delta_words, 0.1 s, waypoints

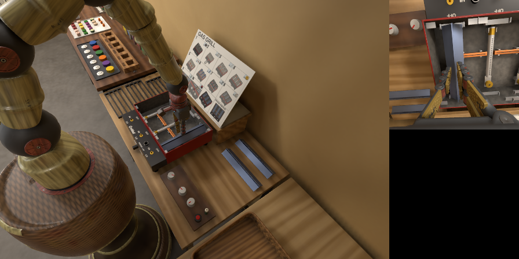R -63 797 631, 1 100 1, -50 0 86, 14. Base. Camera 946, 0 78 62, 100 0 0

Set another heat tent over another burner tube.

R right 54 up 14 near 28 cw 15 open 8 B500500500
